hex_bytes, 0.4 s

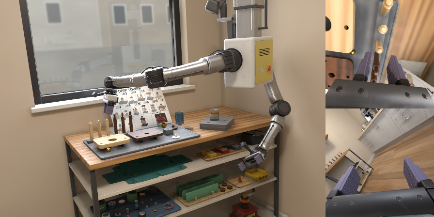R 425 662 1564, -57 -5 -82, -72 52 46, 94. L -348 372 1776, -21 97 -12, -48 0 88, 37. Base. Camera 1344, -1 21 98, 100 6 0

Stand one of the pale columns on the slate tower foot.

8008008008008008000008157FE8648038097F89C6800800800
